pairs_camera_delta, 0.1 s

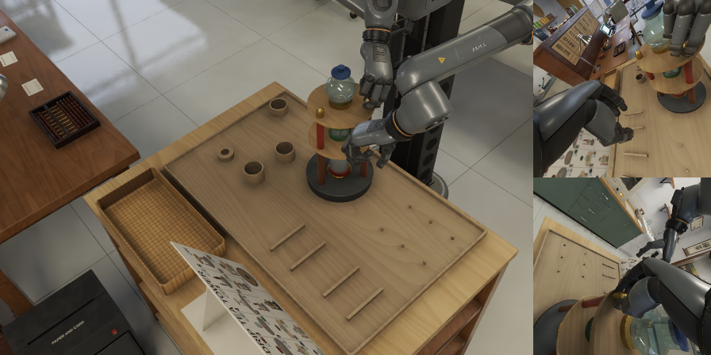R 250 -187 1271, -21 71 68, 10 70 -70, 9, tips 16 35 123, 25 61 124, 6 60 124, -13 42 57. L 223 -40 1142, 9 65 75, 90 26 -34, 34, tips 16 -22 124, 26 -72 124, 6 -72 125, -13 -40 66. Base. Camera 1173, -9 -65 -75

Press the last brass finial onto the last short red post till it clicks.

R: position x=+0 y=+6 z=+7 rotation rx=+0.2 ry=+0.0 rz=+0.0 grip=-9 thumb thumb_x=+8 thumb_y=+43 thumb_z=-24 index index_x=-2 index_y=-25 index_z=-11 middle middle_x=+0 middle_y=-21 middle_z=-11 ring ring_x=+0 ring_y=+1 ring_z=-1 | L: position x=+0 y=+0 z=+0 thumb thumb_x=+0 thumb_y=+0 thumb_z=+0 index index_x=+0 index_y=+0 index_z=+0 middle middle_x=+0 middle_y=+0 middle_z=+0 ring ring_x=+0 ring_y=+0 ring_z=+0 | base forward=+0 left=+0 turn_left=+0.0
